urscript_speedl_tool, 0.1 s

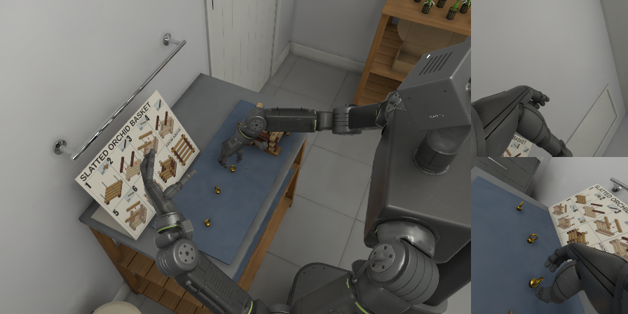R -17 1131 832, 0 100 0, -93 0 -38, 35, tips 13 15 105, 20 63 105, 5 63 105, -8 34 56, -18 33 50. L -141 684 502, 37 -15 92, 90 30 -31, 81, tips 13 10 103, 18 -89 104, 3 -89 105, -11 -90 102, -24 -88 86. Base. Camera 1195, 0 80 60, 100 0 0

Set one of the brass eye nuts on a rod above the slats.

speedl(in_tool([0.010, -0.008, 0.128, 0.00, 0.00, 0.00]), a=5) # right
rq_move(153) # right
set_thumb([-0.001, 0.031, 0.000]) # right
set_index([0.000, -0.031, 0.000]) # right
set_middle([0.000, -0.017, 0.000]) # right
set_ring([0.000, 0.000, 0.000]) # right
set_little([0.000, 0.000, 0.000]) # right
speedl(in_tool([0.000, 0.000, 0.000, 0.00, 0.00, 0.00]), a=5) # left
rq_move(0) # left
set_thumb([0.000, 0.000, 0.000]) # left
set_index([0.000, 0.000, 0.000]) # left
set_middle([0.000, 0.000, 0.000]) # left
set_ring([0.000, 0.000, 0.000]) # left
set_little([0.000, 0.000, 0.000]) # left
set_base([0.000, 0.000, 0.00])
